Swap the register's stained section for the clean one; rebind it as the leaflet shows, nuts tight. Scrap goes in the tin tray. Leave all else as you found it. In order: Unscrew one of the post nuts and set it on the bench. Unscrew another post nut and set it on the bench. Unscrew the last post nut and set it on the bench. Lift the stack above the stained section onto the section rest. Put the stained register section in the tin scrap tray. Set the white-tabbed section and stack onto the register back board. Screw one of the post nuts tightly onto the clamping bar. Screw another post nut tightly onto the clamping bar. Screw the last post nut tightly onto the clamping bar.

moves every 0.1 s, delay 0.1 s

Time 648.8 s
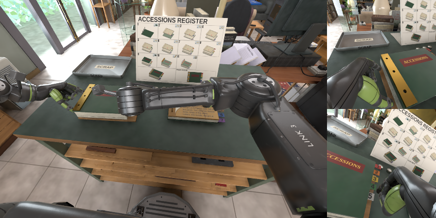C549 R472596343485596522523482596000t521544580i517547624m506544575r490540566l480534561e551552308 L405596347562579497494500400057t515502625i515404626m506456574r490460566l478461560e364552250 E507549

R509471498 L493471498
R513469498 L502469499500500501500
R522472498 L514472499500500502500
R534481497500501499500e529488497 L530480500501500503500
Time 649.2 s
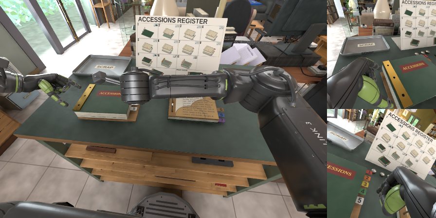C549 R478584343485596522523482596000t521544580i517547624m506544575r490540566l480534561e558546308 L406584347561579497494500400061t515504625i515402625m506456574r490460566l478461560e364552250 E507549

R545491496e540491494 L545490500501501505500
R551497496 L553497499500501505500
R551500495499501499500 L554499499500500505500
R551500495 L554498500501500505500
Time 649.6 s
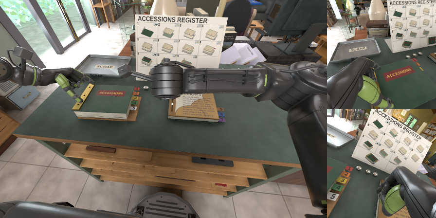C549 R499581341486597522525482595000t521544580i517547624m506544575r490540566l480534561e576544304 L426581347555584497494501400061t515504625i515402626m506456574r490460566l478461560e364550256 E507549

R551499495499501499500e546501481 L553498500501500505500
R551499496e544499477 L553499499501500505500
R551499496500501499500e543500474 L554499499501500505500e514487538
R551500495500502499500e542503470 L554499499501500505500e518485542
